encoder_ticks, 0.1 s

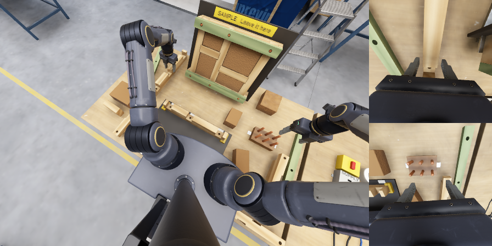R joints 9 14 -9 113 -22 49 -3, 383 -339 193, 0 0 -100, 0 -100 0, 79. L joints 22 57 -4 58 -18 58 -19, 580 431 62, 0 0 -100, -7 -100 0, 57. Torso joints 587. Base. Head 28 69. Camera 23 26 754, 32 17 -93, 46 -89 0
2147,2212,1943,3329,1792,2603,2011,79,2296,2700,2005,2709,1844,2706,1834,57,587,0,0,2048,2361,2830

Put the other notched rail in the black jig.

2147,2212,1943,3329,1792,2602,2011,79,2301,2720,2001,2710,1843,2678,1841,57,587,0,0,2048,2361,2830
